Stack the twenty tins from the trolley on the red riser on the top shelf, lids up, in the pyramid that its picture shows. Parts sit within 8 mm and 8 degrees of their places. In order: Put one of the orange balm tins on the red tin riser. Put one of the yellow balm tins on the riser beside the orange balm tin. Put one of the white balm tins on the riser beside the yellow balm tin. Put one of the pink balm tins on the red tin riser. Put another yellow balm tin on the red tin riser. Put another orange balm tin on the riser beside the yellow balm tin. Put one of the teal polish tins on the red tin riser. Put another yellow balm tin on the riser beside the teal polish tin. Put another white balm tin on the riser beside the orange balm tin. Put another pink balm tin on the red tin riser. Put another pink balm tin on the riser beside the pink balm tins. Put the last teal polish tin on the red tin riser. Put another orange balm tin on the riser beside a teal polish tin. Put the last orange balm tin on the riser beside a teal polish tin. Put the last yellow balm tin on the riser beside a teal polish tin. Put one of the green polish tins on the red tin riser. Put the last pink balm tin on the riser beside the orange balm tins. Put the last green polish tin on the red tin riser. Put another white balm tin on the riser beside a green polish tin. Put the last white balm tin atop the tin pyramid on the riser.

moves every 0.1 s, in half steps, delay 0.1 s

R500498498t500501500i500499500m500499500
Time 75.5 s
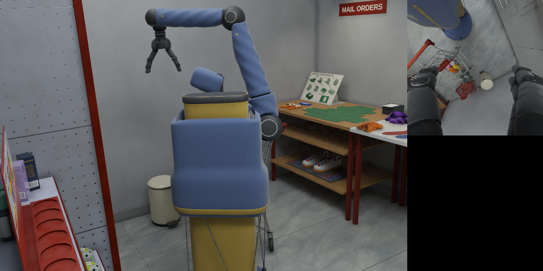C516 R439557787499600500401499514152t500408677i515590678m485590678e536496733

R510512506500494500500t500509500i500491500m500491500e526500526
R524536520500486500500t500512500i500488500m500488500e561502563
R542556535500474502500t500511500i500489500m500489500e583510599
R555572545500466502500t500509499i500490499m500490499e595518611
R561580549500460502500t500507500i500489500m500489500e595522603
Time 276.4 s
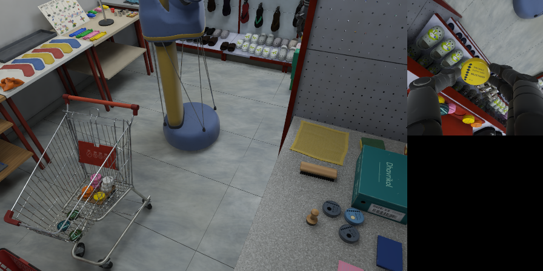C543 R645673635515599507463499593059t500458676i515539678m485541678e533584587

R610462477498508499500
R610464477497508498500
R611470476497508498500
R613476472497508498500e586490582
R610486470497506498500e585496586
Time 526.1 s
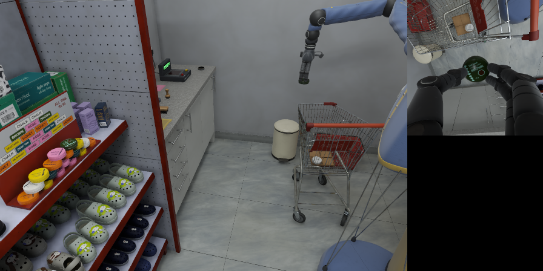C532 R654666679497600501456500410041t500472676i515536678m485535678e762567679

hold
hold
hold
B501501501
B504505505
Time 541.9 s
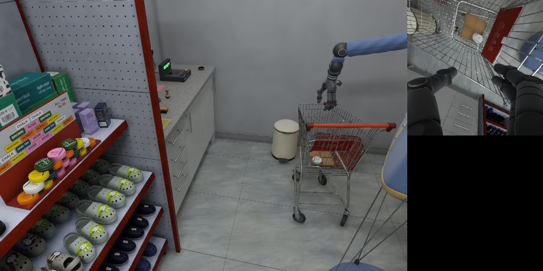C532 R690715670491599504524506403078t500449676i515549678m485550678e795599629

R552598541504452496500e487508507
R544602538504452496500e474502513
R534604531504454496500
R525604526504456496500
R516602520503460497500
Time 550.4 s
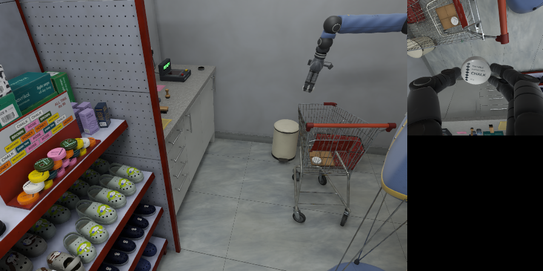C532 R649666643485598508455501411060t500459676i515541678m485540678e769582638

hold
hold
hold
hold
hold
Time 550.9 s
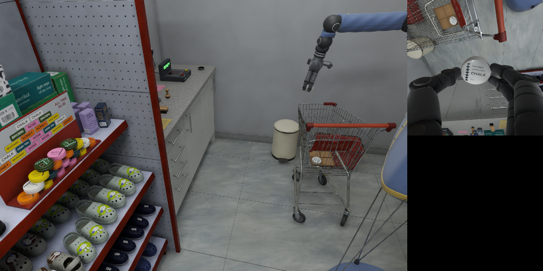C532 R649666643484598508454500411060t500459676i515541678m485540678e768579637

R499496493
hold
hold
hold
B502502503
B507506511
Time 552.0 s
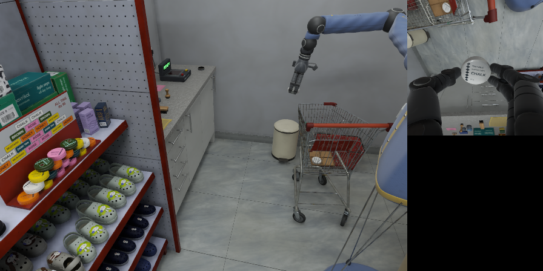C532 R620666635483598506463500407060t500459676i515541678m485540678e739579641

B538534566
B542539573
B544541576
B546542580
B546543582
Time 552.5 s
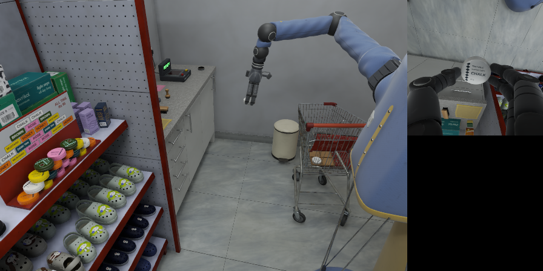C532 R549666603483598502487500401060t500459676i515541678m485540678e662579638

B546543581
B545542578
B543541576
B540538572
B537534566
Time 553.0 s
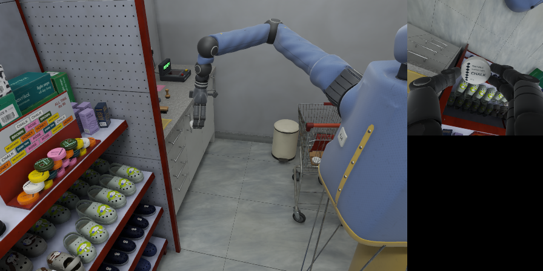C532 R478666543483599497517500401060t500459676i515541678m485540678e577579611

B534531559
B530526550
B524521541
B518516530
B512511521
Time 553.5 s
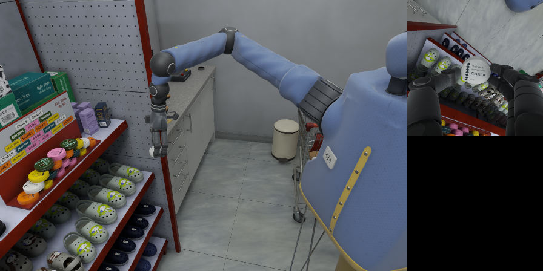C532 R440666491484599494537500407060t500459676i515541678m485540678e524579578

hold
hold
hold
hold
hold
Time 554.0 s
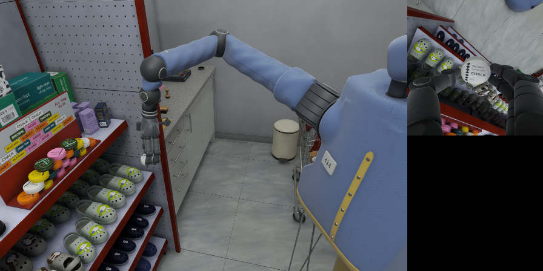C532 R436666482484598493540500408060t500459676i515541678m485540678e515579571

hold
hold
hold
hold
hold
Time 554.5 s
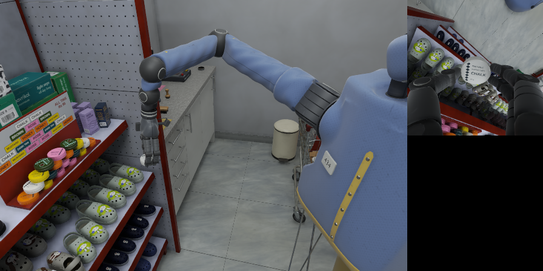C532 R435666481484598493540500408060t500459676i515541678m485540678e515579571

hold
R479482495e493478490
R455466496e484460477
R432452492e473454465
R418448494e468442454
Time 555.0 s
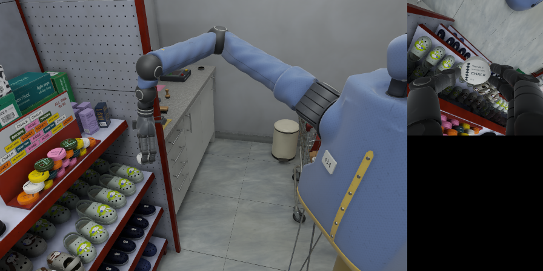C532 R431663481484598493540500408060t500459676i515541678m485540678e513574568

R408444495503500500500e462438445
R400438495e454450439
R397440495e450460435
R394444498501498501500e449464430
R392448499e446468425
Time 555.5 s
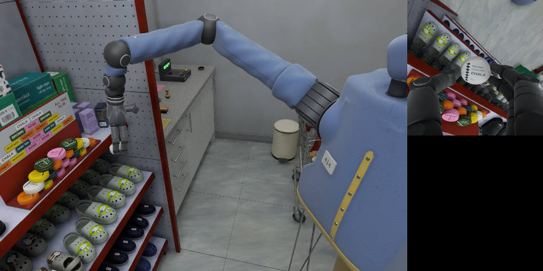C532 R402647481486599493540500409060t500459676i515541678m485540678e499557549

R391452500e442474417
R388456500503500503500e439478409
R388464503504500502500e437486400
R388472506e434496394
R392484508e434508392
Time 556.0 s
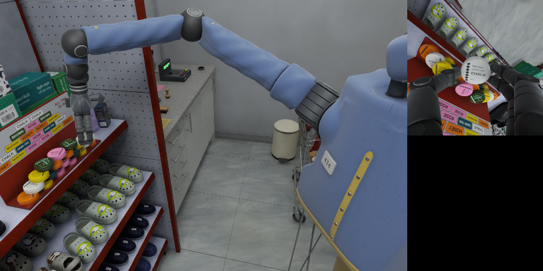C532 R371637482487599494541500409060t500459676i515541678m485540678e482551524

R408498510e440520400
R425510510e448530412
R449520510m500491499
R470524506
R488516505
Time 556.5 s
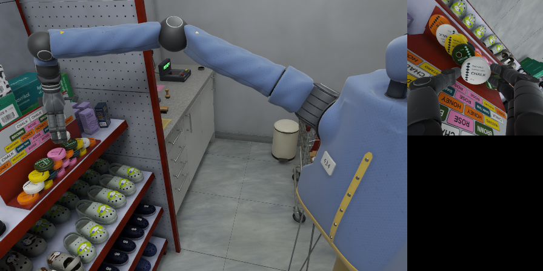C532 R350639485487599494541500409060t500459676i515541678m485540678e471555506

hold
hold
hold
R504508496501500501500
R504518496501502501500
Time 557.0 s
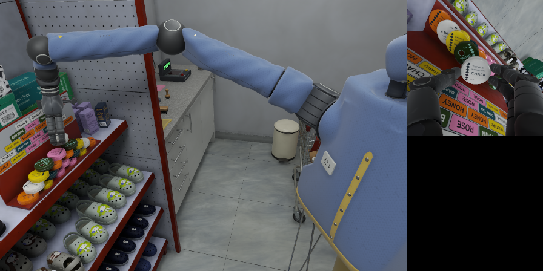C532 R349641486486599494541501409060t500459676i515541678m485540678e471556506

R503524497
R504522499
R504518499
R504512499
R506506497
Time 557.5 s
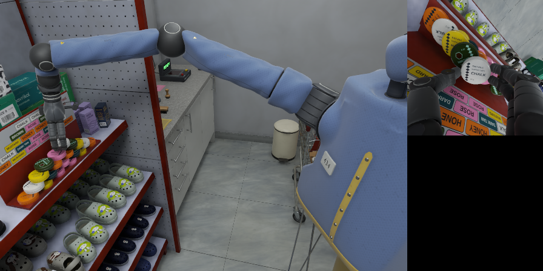C532 R349647486486599495540501408060t500459676i515541678m485540678e470559508

R506500497
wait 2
Rt500506499i500495500m500496500
Rt500499500i500499500m500499500
Rt500498500i500502500m500502500
Rt500497500i500503500m500503500
Rt500497500i500504500m500504500
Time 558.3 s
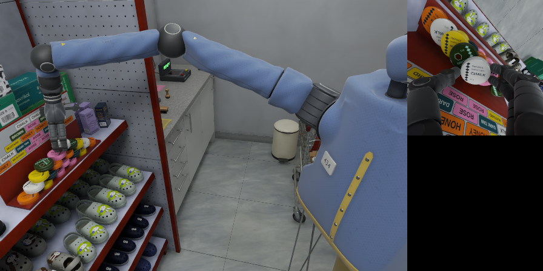C532 R349648486486599495540501408062t500457676i515542678m485541678e470559508

Rt500495500i500505500m500505500
Rt500496500i500503500
Ri500502500
hold
hold
hold
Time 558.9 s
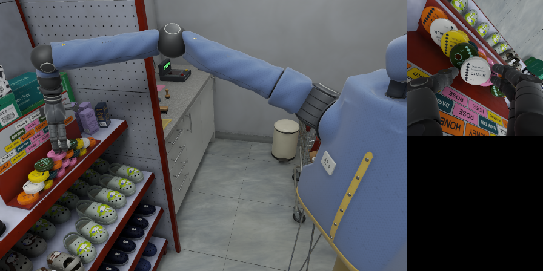C532 R349648486486599495540501408073t500452676i515546678m485547678e471559508

hold
R504478499
R509456497
R526436492
R549430488
R580444483e538466552
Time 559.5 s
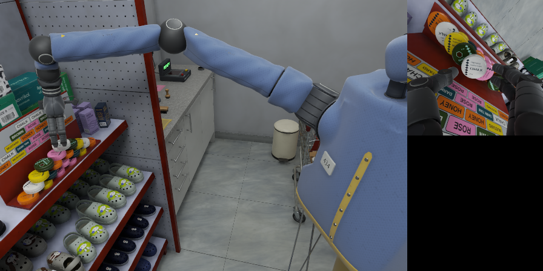C532 R353637484485599495540502408073t500451676i515546678m485547678e474553511

R608466481e551474581
R624498483e555496597
R628522487e555516600
R625542493497500497500e553530598
R622548496e551538592
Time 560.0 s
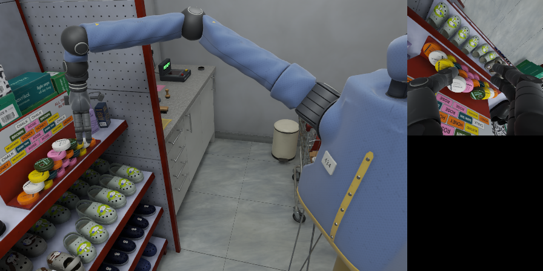C532 R381636480484599496540503408073t500451676i515546678m485547678e488550532

R622554499497500497500e549542585
R622558499e550550582
R622562501497500497500e550552577
R619564504e548556572
R613562504499500499500e547554565
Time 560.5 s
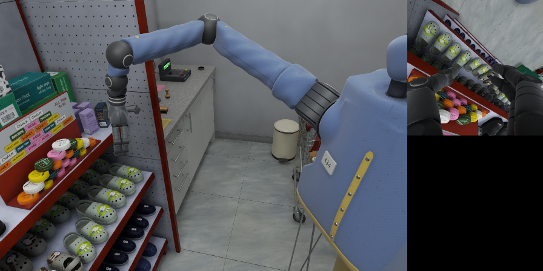C532 R412652480483598495540502408073t500451676i515546678m485547678e503561555

R605560504499500499500e545550557
R589552502e538544547
R569540501e530538538
R541522500e518522522
hold
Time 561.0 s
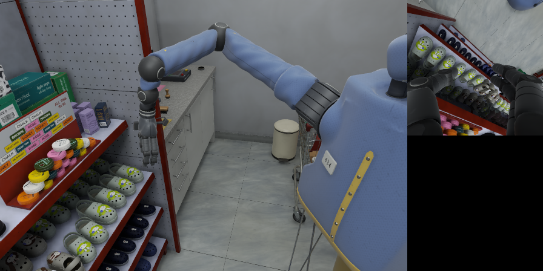C532 R435666481483598494540501408073t500451676i515546678m485547678e515573569

hold
hold
hold
B497497496
R504496499 B491493487
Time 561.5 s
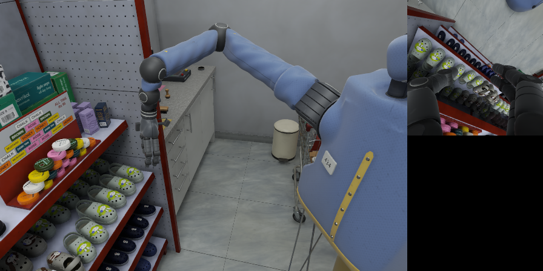C532 R435666481484598494540501408073t500451676i515546678m485547678e515572569

B485487477
B478481467
B471476458
B465471449
B460468442
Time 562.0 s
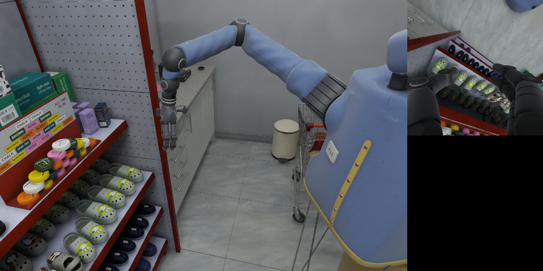C532 R458666520483599496527501404073t500451676i515546678m485547678e550573596

B455465435
B451462430
B448459426
B447458423
B446458423
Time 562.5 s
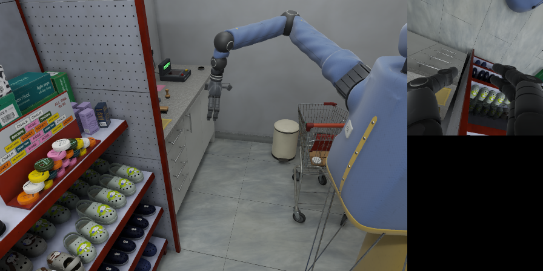C532 R509666576483599500504501400073t500451676i515546678m485547678e607573626

B447459424
B448460425
R500496494500500500500 B450462428
B454464434
B458466439
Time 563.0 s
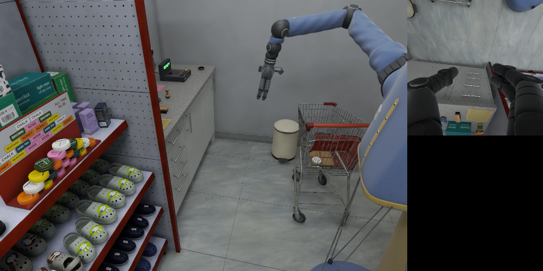C532 R583666626483599504477500403073t500451676i515546678m485547678e692572648

B464471447
B469475454
B475480464
B482485473
B489491483
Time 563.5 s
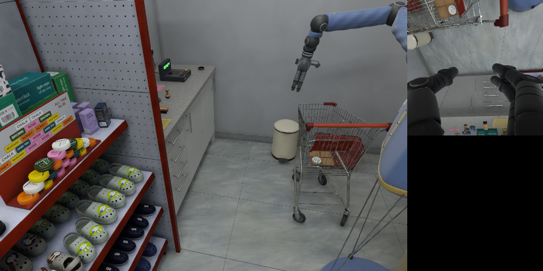C532 R636666647484598507461500408073t500451676i515546678m485547678e751572649

hold
hold
R501500499t500501500i500499500m500499500 B500500500
R524516508501494499500t500505500i500495500m500495500
R550534519503488500500
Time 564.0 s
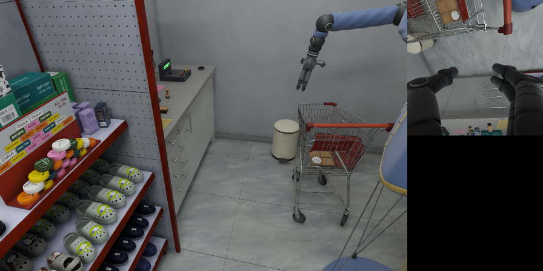C532 R643667649485599508460501408071t500453676i515546678m485546678e763574648

R568552529504480499500t500505500i500495500m500495500
R574564535504474496500t500505500i500495500m500495500
R578576539506470495500t500502500i500499500m500498500
R579580541507468493500t500506499i500496499m500495499e571560485
R581582542509464492500t500502500i500499500m500499500e564556484
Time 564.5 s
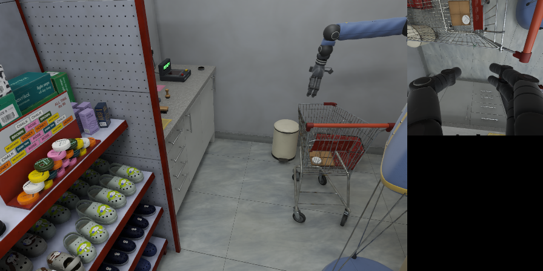C532 R661684658486599508481505402059t500458676i515540678m485540678e777587646

R582582541509462492500t500506499i500495499m500495499e567560481
R582586541507460493500t500499501i500500501m500500501e564560478
R579588541507458493500
R574590541509458492500
R572594539509458492500t500499500
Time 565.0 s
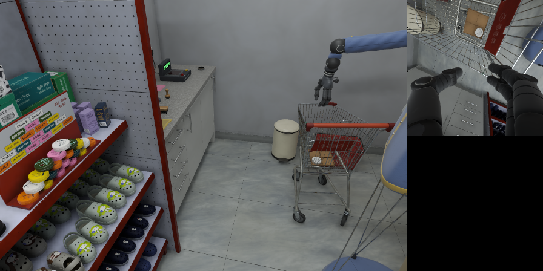C532 R684710670490599509522511403056t500460677i515539678m485538678e795604640

R568594538509456492500
R565598538509456492500
R558602536507456490500
R550608533507456490500
R537612528506456492500
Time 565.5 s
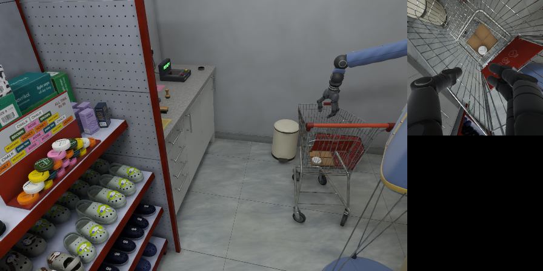C532 R701738680495599511560512421056t500460677i515539678m485538678e798609638

R527616524506458492500e450486525
R516606518506462495500
R508600512506466495500
R503600506503468494500e415502535
R496598501503470494500e404508535
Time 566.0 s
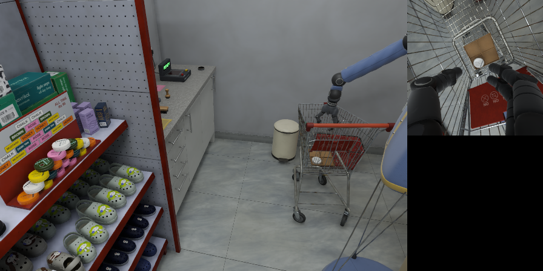C532 R706768685498599512584508446056t500460677i515539678m485538678e782607646

R493600496504470496500
R486606483504470496500
R483610470502472496500
R477614458502480496500
R476612454501488499500
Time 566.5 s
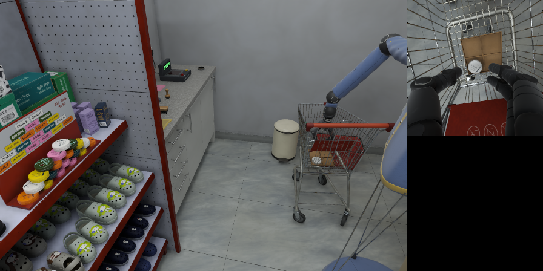C532 R703795682500599513594504467056t500460677i515539678m485538678e761614652

R479604457501494501500e415572503
R486590467e429570498
R488574478e455568493
R493554490e481560491
R499528496e493538493
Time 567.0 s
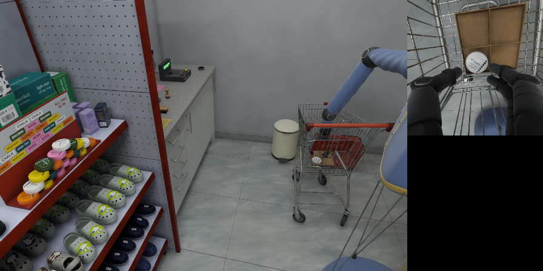C532 R699821674500599513596504471056t500460677i515539678m485538678e740634653

Re494518497
R499496499
hold
hold
hold
R501496501
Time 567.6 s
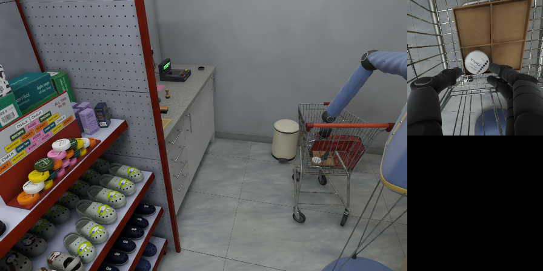C532 R699823674500599514596504471056t500460677i515539678m485538678e740635653

R500494503
hold
hold
hold
R507512504e503524494
R510526510e507542490
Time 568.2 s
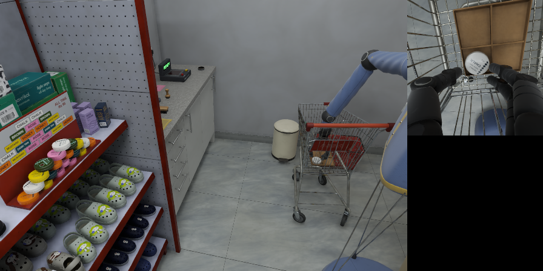C532 R699822675500599514595504471056t500460677i515539678m485538678e740635653

R511530509e509546489
R504524504e512542489
R501514501
hold
hold
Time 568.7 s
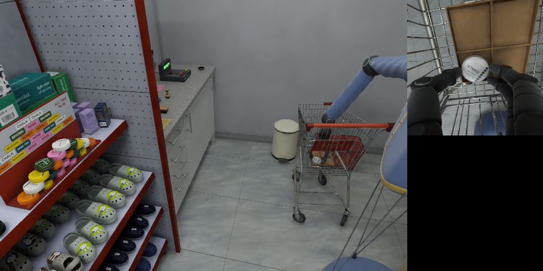C532 R701829677500599513595504471056t500460677i515539678m485538678e743643651

hold
R501496499t500504500i500495500m500495500
Rt500505500m500494500
Rt500505500i500494500
Rt500505500i500499500m500494500
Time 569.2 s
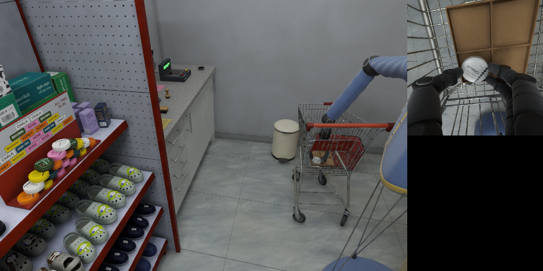C532 R701829677500599514595504471049t500463677i515536678m485535679e744643651

Rt500505500m500494500
Rt500505500m500494500
Rt500505500m500493500
Rt500502499i500497499m500497499
Rt500506498i500494499m500493498
Rt500511497i500491498m500490497
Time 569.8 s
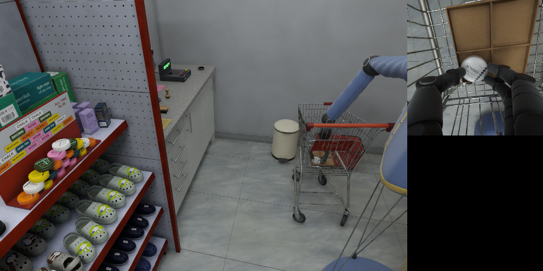C532 R701829677500599514595504471042t500468677i515533678m485531679e744643651

Rt500512496i500491498m500489496
hold
Rm500489497
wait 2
R500480494e516502499
R500460492e540492499
R503436492500500500500e565482497
R504418493e567468498
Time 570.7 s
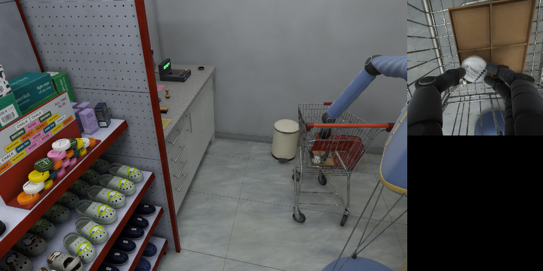C532 R700824676500599514596504471041t500468676i515532678m485531678e752640650

R510398510
R513388526
R519384537500506500500
R520380539499514501500
R516376532497522503500
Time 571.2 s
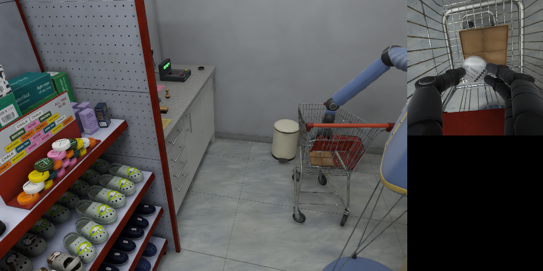C532 R704797682500599514595505468041t500468676i515532678m485532678e772625648

R515374522497528503500
R508374509496532504500
R501372499496534504500
R495374488496536504500
R489374483496538504500
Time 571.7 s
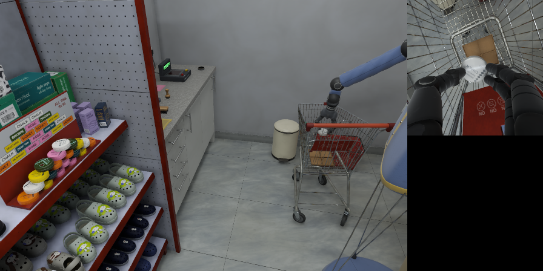C532 R706767685499599512584508447041t500468676i515532678m485532678e788616643

R481378477494540503500
R471380472494542503500
R462382468494544503500
R452388463494542503500
R441392460494542503500
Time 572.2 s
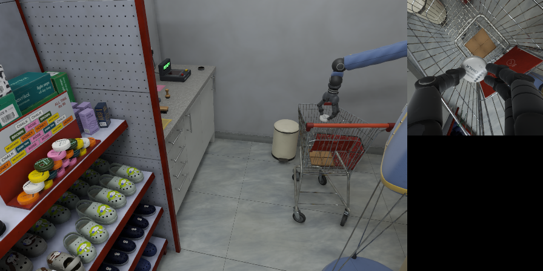C532 R701735680499600510559509420041t500468676i515532678m485532678e797611639

R438398460494542503500e465486519
R443414465494538503500
R450430470496530501500
R456444470496526501500
R461450476496522501500
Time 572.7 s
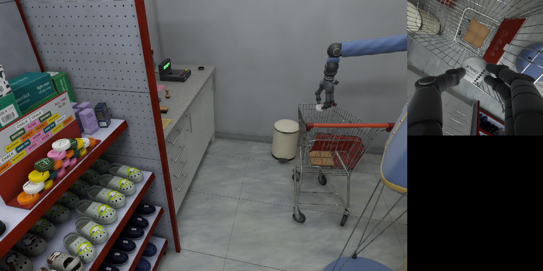C532 R685710671498600507526507404041t500468676i515532678m485532678e789607643

R471462481497516500500
R477470484499512501500
R478472485499512501500
R479470487499512501500
R479468487500510500500
